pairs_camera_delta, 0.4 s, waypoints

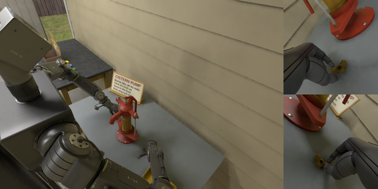R 41 341 938, -5 65 76, -1 -76 65, 0, tips 13 33 101, 14 47 102, 5 36 60, -8 34 53, -18 33 48. L -194 163 1131, 9 78 62, -97 -8 25, 9, tips 13 -24 105, 13 -55 105, 5 -36 62, -8 -34 56, -18 -33 50. Base. Camera 893, 4 -75 -66

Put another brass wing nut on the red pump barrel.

R: position x=+0 y=+2 z=+2 rotation rx=-0.1 ry=+0.0 rz=+0.0 grip=+11 thumb thumb_x=-1 thumb_y=-11 thumb_z=+3 index index_x=-2 index_y=+9 index_z=+3 middle middle_x=+0 middle_y=+0 middle_z=+3 ring ring_x=+0 ring_y=+0 ring_z=+2 little little_x=+0 little_y=+0 little_z=+2 | L: position x=+0 y=+0 z=+1 rotation rx=+0.1 ry=+0.0 rz=-0.1 grip=+1 thumb thumb_x=+0 thumb_y=+1 thumb_z=+0 index index_x=+0 index_y=-1 index_z=+0 middle middle_x=+0 middle_y=+0 middle_z=+0 ring ring_x=+0 ring_y=+0 ring_z=+0 little little_x=+0 little_y=+0 little_z=+0 | base forward=+0 left=+0 turn_left=+0.0
